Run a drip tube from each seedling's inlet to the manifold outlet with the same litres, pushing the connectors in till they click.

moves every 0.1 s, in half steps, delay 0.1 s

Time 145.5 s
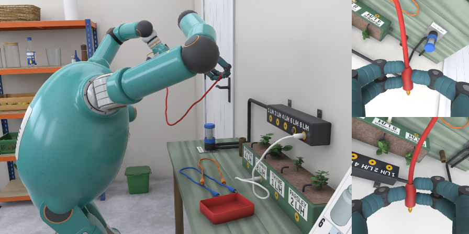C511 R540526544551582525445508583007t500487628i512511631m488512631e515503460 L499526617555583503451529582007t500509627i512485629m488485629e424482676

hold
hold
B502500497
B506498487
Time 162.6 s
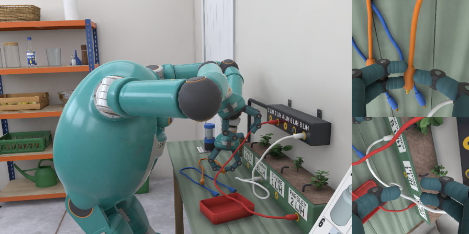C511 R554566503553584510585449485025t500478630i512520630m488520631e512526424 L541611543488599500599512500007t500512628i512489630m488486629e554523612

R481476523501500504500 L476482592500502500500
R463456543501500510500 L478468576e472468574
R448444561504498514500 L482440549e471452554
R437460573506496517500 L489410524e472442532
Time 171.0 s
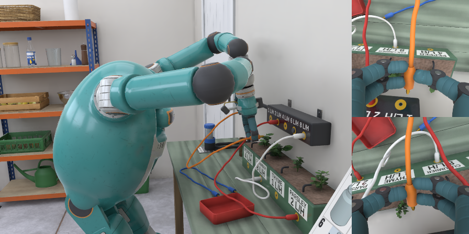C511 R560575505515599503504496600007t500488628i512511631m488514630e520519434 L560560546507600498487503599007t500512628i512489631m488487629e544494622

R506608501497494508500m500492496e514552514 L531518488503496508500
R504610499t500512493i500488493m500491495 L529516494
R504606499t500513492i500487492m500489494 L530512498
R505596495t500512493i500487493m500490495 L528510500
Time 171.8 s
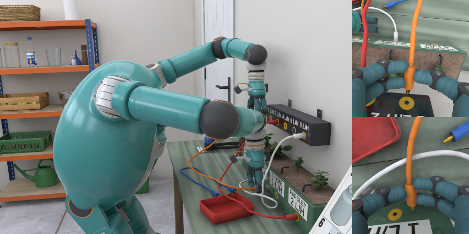C511 R562615501506600501500499600007t500488628i512511631m488514630e523540438 L571565544502600500485500599007t500512628i512489631m488487629e548500616

R503512461m500492496
R502508471t500510495
R501506480
Rt500511493i500488493m500491495
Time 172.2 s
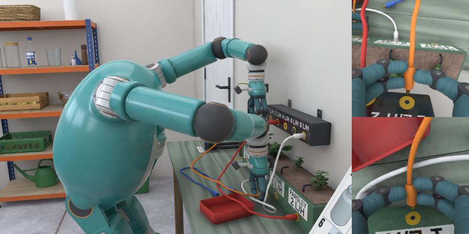C511 R563617494507600500500500600008t500488629i512511631m488514630e520541433 L571565544502600500485500599007t500512628i512489631m488487629e548500616

Rt500513492i500487492m500490494
Rt500514491i500486492m500488494
hold
hold
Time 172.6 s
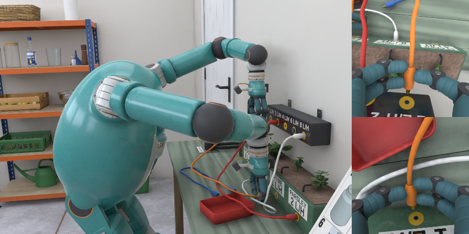C511 R563617493507600500500500600007t500488628i512511631m488514630e519541433 L571565544502600500485500599007t500512628i512489631m488487629e548500616

R504502499502498498500m500489494 L504500499
R510502501501498496500 L508502501
R518500502501496494500 L514504502500500502500
R523500503501494494500e505494505 L521504503501500504500
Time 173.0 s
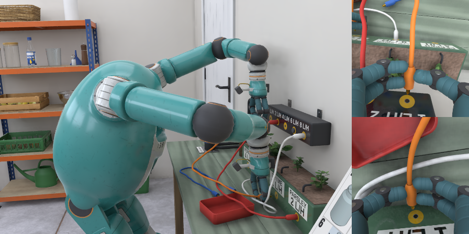C511 R564617493508600500499500600007t500488628i512511631m488514630e519541433 L573565545502600500485500599007t500512628i512489631m488487629e548500616

R523500503501494496500 L522502501
R518500502 L518500502
R512502500 L514500502
R508500501 L512498500
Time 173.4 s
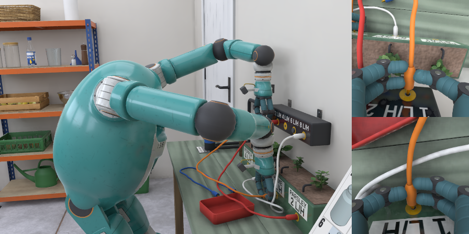C511 R568617493511599501496499600007t500488628i512511631m488514630e521540434 L577566545500600500485500599007t500512628i512489631m488487629e549502614

L512500500
hold
hold
hold
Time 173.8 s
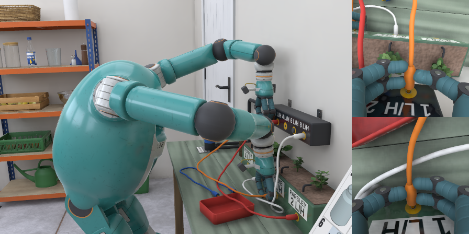C511 R568617494511599501496499600007t500488628i512511631m488514630e521540435 L577565545500600500485500599007t500512628i512489631m488487629e549502614

R508500501t500516489i500484490m500487492 L512502502t500484490i500516491m500512494
R510500501t500521485i500480487m500482489 L514502502t500480485i500521487m500516491
R516500502t500521484i500479486 L519502504t500479484i500521486m500517490
R520498501t500521484m500482489 L521504505i500522486
R524498501 L525504507
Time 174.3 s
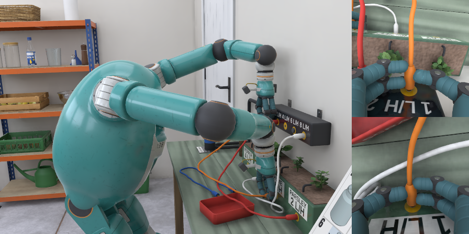C511 R569617494511599501496499600006t500489628i512511631m488513630e521541435 L578566545500600500485500599006t500512628i512489631m488488629e549503614

R529498502 L531504508500500498500t500478483m500517490
R533498502 L538504509i500522485
R537498503 L542506511
R537498503 L540506511
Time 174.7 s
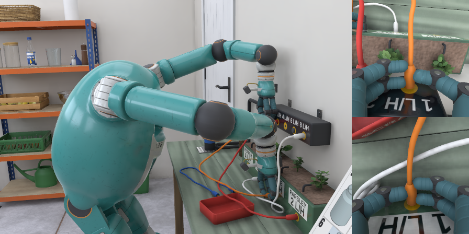C511 R571616494510599501495500600006t500489628i512511631m488513630e522541436 L580565545501600500487500599006t500512628i512489632m488488629e549503613

R533498502 L540508511
hold
L538508509
R529498502 L536506509
R524498501 L529506508e498494500
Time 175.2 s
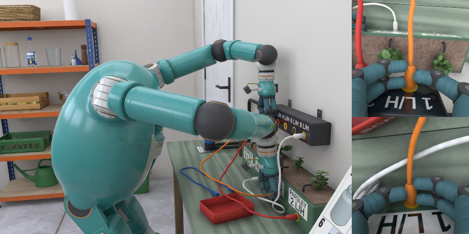C511 R571617494510599501494499600006t500489628i512511631m488513630e522541437 L580565545501600500488500599006t500512628i512489632m488488629e550504613

R514500500 L521504505
R506500499 L510504503
R502502500 L506502501
R500502500 L504502499
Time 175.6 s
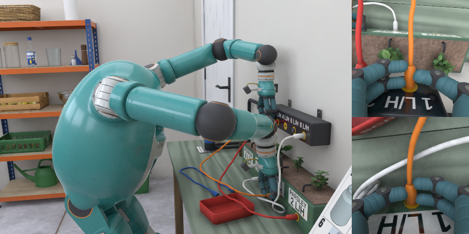C511 R571617494511599501495499600006t500489628i512511631m488513630e522541436 L580565545502600500487500599006t500512628i512489632m488488629e549502614

R502500500 L506502501
R506500499 L510502503
hold
hold
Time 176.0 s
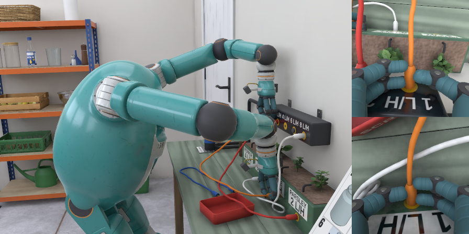C511 R571617494511599501495499600006t500489628i512511631m488513630e522541436 L580565545502600500487500599006t500512628i512489632m488488629e549502613

hold
R502502500t500519486i500481488m500484490 L506502501t500480486i500520487m500516491
R500502498t500508494i500492494m500492495 L504502501t500491493i500509493m500507496
R498502498t500495500i500505498m500503499 Lt500504499i500496497m500496500
Rt500490502i500509500m500506501 Lt500509501i500491499m500492501
Rt500489502i500510500m500507501 L504502501t500510502i500490500m500491502
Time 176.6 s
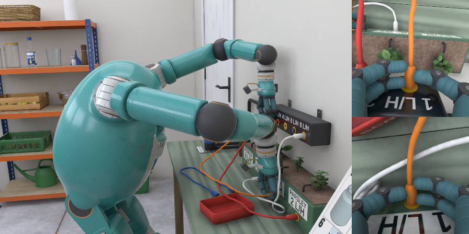C511 R571617494511599501495499600008t500488628i512512631m488514630e522541435 L580565545502600500487500599008t500513628i512489631m488487629e549502614

R500498500t500491502i500507501m500506502 L504500499t500508502m500492502
R498488500t500494500i500503500m500503500 L502490498t500503501i500497501m500493502
R494478501m500501500 L498474498
R484472514t500498500i500499500m500499500 L486454498t500499500m500496501
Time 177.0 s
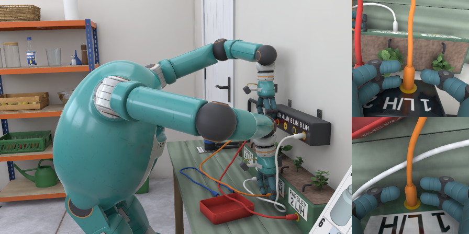C511 R570616494511599501496499600027t500477630i512521631m488521631e521541435 L579565545501600500486500599025t500522630i512479631m488480631e549502614

R476470529m500499500 L471444498i500501500m500498500
R475476538500500500500t500501500 L461456497497500496500m500502499
R479482539t500503500e515488518 L458474500494500489500m500503499e481472527
R484462534 L449484509487500476500e471472558
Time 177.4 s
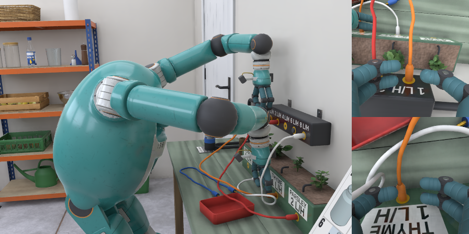C511 R566610499511599501496499600028t500475630i512520631m488520631e522538436 L574555545503600499485501599026t500521630i512480631m488477631e547497616

R485432526t500503500 L434488523479500462500m500502500e459474586
R490402513 L419494545476500459500e445478604
R492382503t500501500 L410504563479500464500
R494374499503504490500 L427506554485502476500
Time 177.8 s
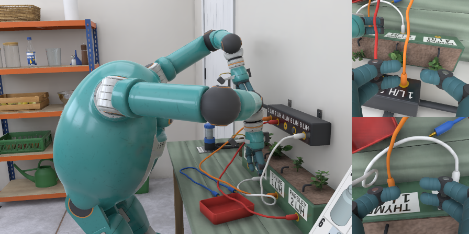C511 R563596505511599501496499600024t500479630i512520631m488520631e524530438 L561553549527595486488518598024t500521630i512480631m488480631e538491632

R494380499507510477500 L454506536492502487500
R489386495513518462500 L478504519
R485394492520526451500e448446455 L493502505500500500500
R478406489520528453500 L498500500
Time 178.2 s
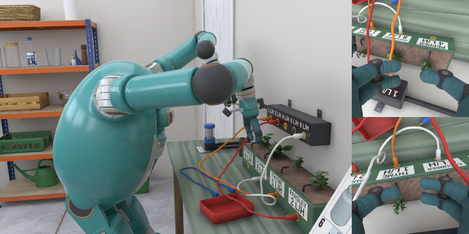C511 R561570504529596505503494600024t500479630i512520631m488520631e518518432 L550553558539589478492527596024t500521630i512480631m488480631e530492645

R474416485520524465500
R476446483513516480500
R482474484507508489500
R491492491
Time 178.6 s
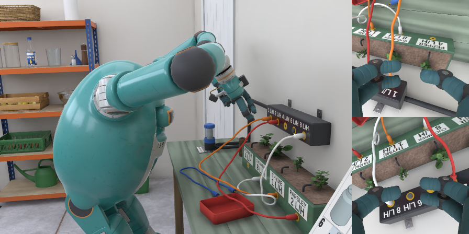C511 R556552501555583510516478596024t500479630i512520631m488520631e508510424 L550553558539590478492527596024t500521630i512480631m488480631e530492645

hold
hold
hold
R500500500
B498500504
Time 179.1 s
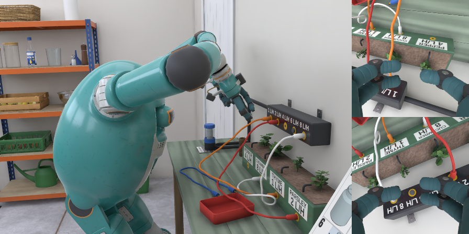C511 R555551500556582510517477596024t500479630i512520631m488520631e506509423 L550553558539590478492527596024t500521630i512480631m488480631e530492645

B492500516
B484499533
B476499549
B471498560
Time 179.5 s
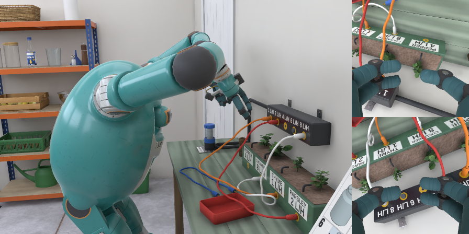C511 R554551508555582514510477597024t500479630i512520631m488520631e508509426 L545553565540590481485527595024t500521630i512480631m488480631e522492649

B469498563
B471498558
B477499546
B485499531
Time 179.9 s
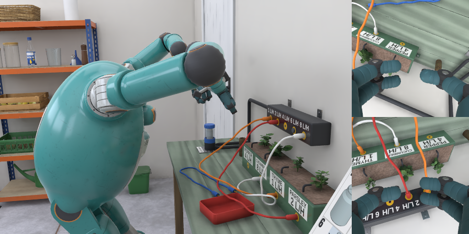C511 R545551528552582523493477597024t500479630i512520631m488520631e516509439 L526553583543590488468527591024t500521630i512480631m488480631e489492661

B494499514
hold
hold
hold
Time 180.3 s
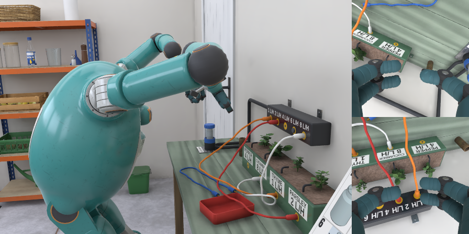C511 R544551532551582525489477597024t500479630i512520631m488520631e518509444 L522553586543590490465527590024t500521630i512480631m488480631e478492664

hold
hold
hold
hold
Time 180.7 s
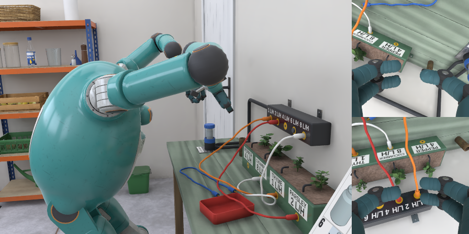C511 R544551532551582525489477597024t500479630i512520631m488520631e518509444 L522553586543590490465527590024t500521630i512480631m488480631e479492664

R497502496504508503500 L497516494500500502500t500495500i500506500m500505500
R495502491509518507500 L494538489501500506500
R492504487516532512500 L489568479502500512500i500506500m500505500
R492506487522544515500 L486592472503502520500t500497500i500506500m500505500
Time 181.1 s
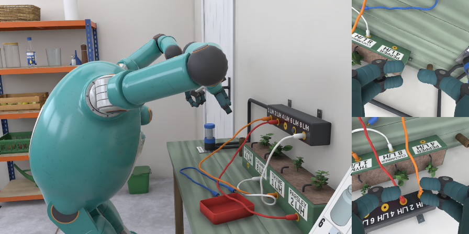C511 R543551531551583524499472596024t500479630i512520631m488520631e518509443 L522559584540591490464526590016t500517630i512485631m488484631e481493662

R492506487527552519500 L486608468503502524500t500497500i500506500m500505500e571542456
R494504487529556520500 L483614466503500524500t500497500i500506500m500505500
R494504487529558520500 L483614464503500522500t500496500i500506500m500505500
R492504487527558519500 L483612464503502522500t500496500i500505500m500505500e562564449
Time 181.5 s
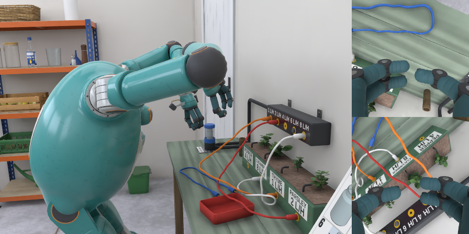C511 R541552528548585522540456581024t500479630i512520631m488520631e517510441 L518583577524597493461516591007t500514630i512491631m488489631e496502654

R492504489527558519500 L486600468505502526500t500496500m500505500
R492504489527558519500 L486588470508500527500t500495499i500502499m500505499
R492506487527558519500e493498493 L486574472507500523500t500495499
R492506485522554515500e493496491 L489560475506502517500t500500499i500501499m500500499
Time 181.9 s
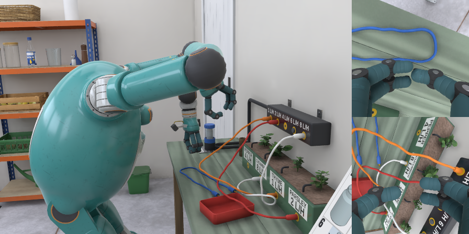C511 R539553525545587519574451546024t500479630i512520631m488520631e516511440 L514605570506600498460504591000t500509630i512495631m488495630e508516642

R492504487515540510500e493496491 L491542481t500495496i500505497m500504497
R493504491511524507500 L494528489500500502500t500488491i500511493m500511494
R495502495504512503500 L497512494t500481485i500517488m500516489
Lm500515490
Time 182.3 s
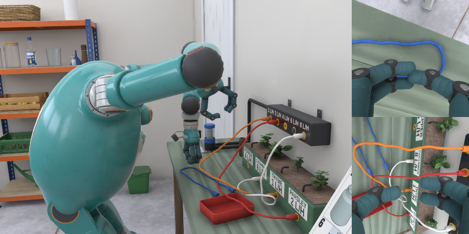C511 R538554523544588518586453519024t500479630i512520631m488520631e514510438 L513613567500600500460500592000t500504626i512499628m488499628e512523635

Lt500489492i500510494m500510494
Lt500497499i500503499m500503499
Lt500500501i500499500m500500501
Lt500502502i500498501m500498501
L500500502t500504502i500497501m500497501
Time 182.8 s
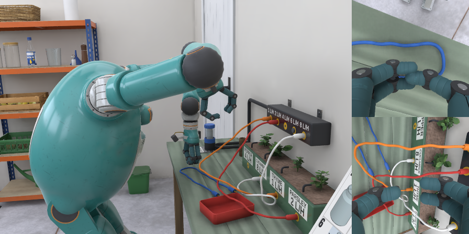C511 R538554522544588517587454518024t500479630i512520631m488520631e515510439 L512613567500600500460500592000t500503626i512500629m488500628e512523635

L502500502t500505502i500496501m500496501
hold
hold
hold
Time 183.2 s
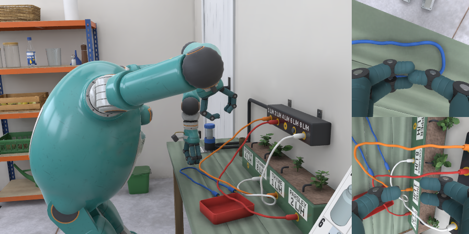C511 R538554522544588517587454519024t500479630i512520631m488520631e515510439 L513613567500600500460500592000t500506627i512496630m488496630e512523635

Lt500492495i500507496m500507496
L500502500t500483488i500514491m500514491
L498508500t500480484i500517488m500517488
L498518500t500486489i500512492m500512492
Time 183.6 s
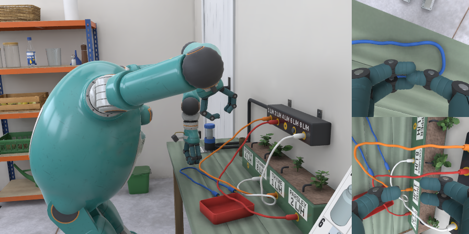C511 R538554522544588517587454519024t500479630i512520631m488520631e515510439 L513613567500600500460500592000t500502625i512499628m488499628e512523635

L500530498t500493495i500507496m500507496
L500536500t500499499i500502499m500502499
L497538504t500501500i500500499m500499500
L496530517t500503500i500498500m500498500
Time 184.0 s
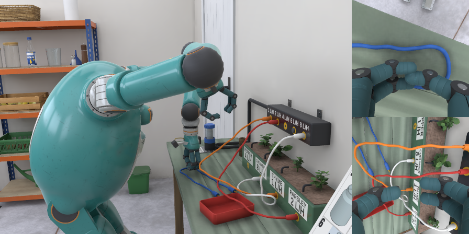C511 R538554522544588517587454519024t500479630i512520631m488520631e515510439 L512620567500600500460500592000t500502625i512499628m488499628e513528634

L494516529t500505502i500496502m500496502
L493504539t500506503i500496502m500496502e486490532
L492500543i500496502
L494498543t500503502
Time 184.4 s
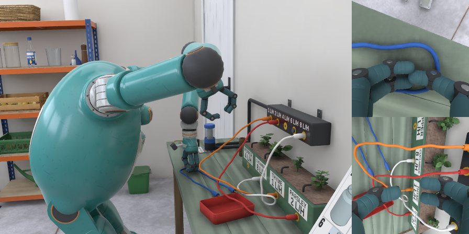C511 R538554522544588517587454519024t500479630i512520631m488520631e515510439 L511623574500600500460500592000t500507627i512496629m488496629e511529639

L496500543t500492495i500506496m500506496
L496502547500504500500t500483488i500514491m500514491
L498500557500508500500t500480484i500520487m500518488
L501500564500510500500t500484487i500517489
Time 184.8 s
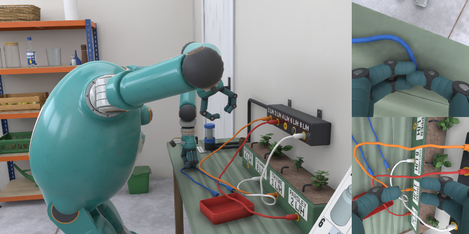C511 R538554522544588517587454519024t500479630i512520631m488520631e515510439 L510623584500600500462500593000t500503625i512499627m488499627e506527647

L503500568500510500500t500485489i500516491m500514491
L503500568500512500500t500486490e460478548
L503500568500514500500e459478542
L503500568500514500500t500497499i500501499m500502499e455482542
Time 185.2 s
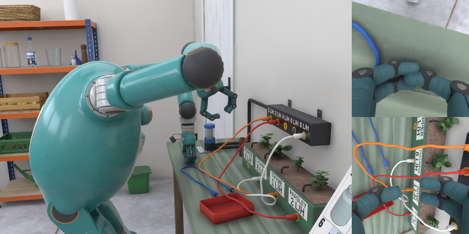C511 R538555522543588517587454519024t500479630i512520631m488520631e515510439 L510623599500600499470501595000t500501624i512502627m488501627e498524659

L503500568502512500500t500502502i500497501m500499501e455484540
L503502566502510500500m500498501e456488536
L503500564500508498500t500499499i500500499m500501499e454484534
L503500552500506498500t500500499i500500499m500501499e461488527
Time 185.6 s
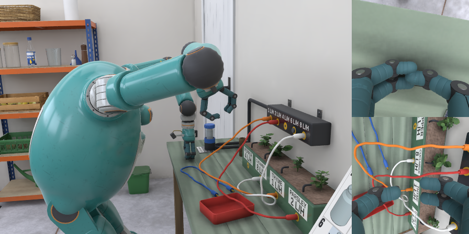C511 R538554522544588517587454519024t500479630i512520631m488520631e515510439 L511623614500600500479500598000t500502626i512500629m488499629e488520668

L503500536t500502501i500498500m500499500
L501496520t500505503i500495502m500496502
L499488504t500506503i500494502
L501472492t500507503i500493502m500494502
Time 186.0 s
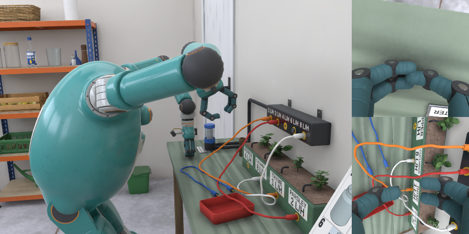C511 R538554522544588517587454519024t500479630i512520631m488520631e515510439 L511623621500600500481500598000t500503626i512499629m488498629e481519672

L504456483500502500500t500513503i500487502m500488502
L508446473500512498500t500517503i500483502m500483502
L515444462501530490500t500515501i500484501m500485501
L520450455500546484500t500509500i500490500
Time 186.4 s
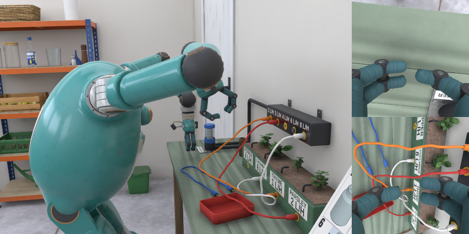C511 R538554522544588517587454519024t500479630i512520631m488520631e515510439 L512613616502600499487501599017t500518629i512484631m488484631e481514672

L522460453502558482500t500503500i500496500m500496500e518478481
L522468455503562479500e518480483
L522472457503564477500t500499501i500501500m500501500e517482480
L521476459507562477500
